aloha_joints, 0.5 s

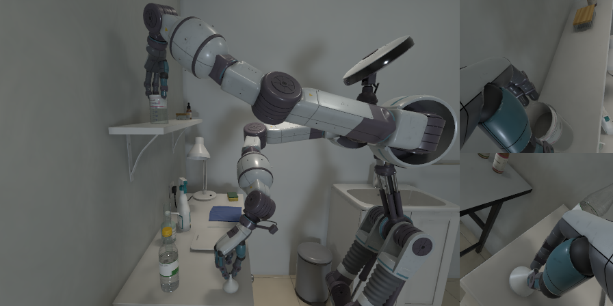R joints 101 1 -116 91 42 -60 94, 632 269 856, 0 0 -100, 94 34 0, 0, tips 21 45 153, 24 70 155, 9 54 88. L joints 116 11 -43 41 72 -93 -22, 912 70 1462, 0 -1 -100, -64 76 0, 78, tips 21 -8 153, 30 -107 155, 6 -107 155. Torso joints 523. Camera 620 921 1396, 2 -98 -19, -100 -2 0
[2.019, 0.197, -0.755, 0.718, 1.255, -1.626, -0.384, 0.66, 0.021, -0.008, 0.153, 0.030, -0.107, 0.155, 0.006, -0.107, 0.155, 1.770, 0.015, -2.025, 1.592, 0.726, -1.047, 1.634, 0.00, 0.021, 0.045, 0.153, 0.024, 0.070, 0.155, 0.009, 0.054, 0.088, 0.523]

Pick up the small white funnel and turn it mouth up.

[2.045, 0.252, -0.773, 0.827, 1.278, -1.674, -0.259, 0.66, 0.022, -0.008, 0.153, 0.030, -0.107, 0.155, 0.006, -0.107, 0.155, 1.805, 0.070, -1.976, 1.660, 0.757, -1.023, 1.640, 0.00, 0.022, 0.054, 0.150, 0.026, 0.061, 0.152, 0.009, 0.054, 0.081, 0.523]
